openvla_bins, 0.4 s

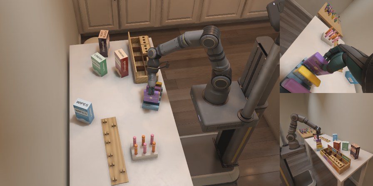R 69 -8 1630, -1 65 76, -20 75 -64, 16, tips 13 25 104, 18 53 105, 3 53 105. Base. Camera 1373, 1 -65 -76

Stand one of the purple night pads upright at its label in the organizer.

129 82 99 128 137 140 3 128 128 128 128 128 128 128 128 128 128 128 128
